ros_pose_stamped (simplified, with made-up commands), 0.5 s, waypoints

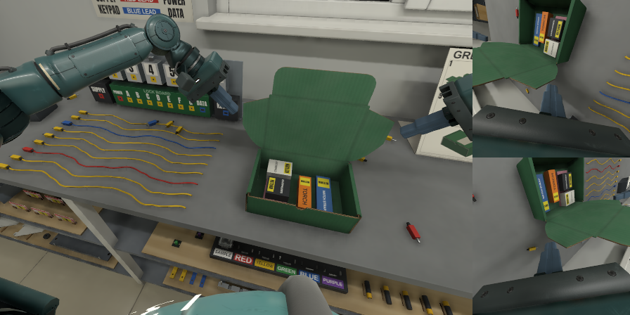R 562 -232 181, 18 63 -75, -2 77 64, 0. L 562 151 179, 17 -63 -76, 0 77 -64, 0. Base. Head 15 43. Camera 110 21 449, 71 19 -68, 26 -97 0
right_pose: {position: {x: 0.5618, y: -0.2325, z: 0.1807}, orientation: {x: 0.021, y: 0.936, z: 0.340, w: 0.090}}
right_gripper: {position: 0.0000}
left_pose: {position: {x: 0.5622, y: 0.1512, z: 0.1790}, orientation: {x: -0.032, y: 0.936, z: -0.340, w: 0.082}}
left_gripper: {position: 0.0000}
base: {forward: 0.0000, left: 0.0000, turn_left: 0.000}
head: {pan: 0.259, tilt: 0.746}

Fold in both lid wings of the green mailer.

right_pose: {position: {x: 0.5673, y: -0.2188, z: 0.1798}, orientation: {x: 0.021, y: 0.936, z: 0.340, w: 0.091}}
left_pose: {position: {x: 0.5642, y: 0.1386, z: 0.1806}, orientation: {x: -0.032, y: 0.936, z: -0.340, w: 0.081}}
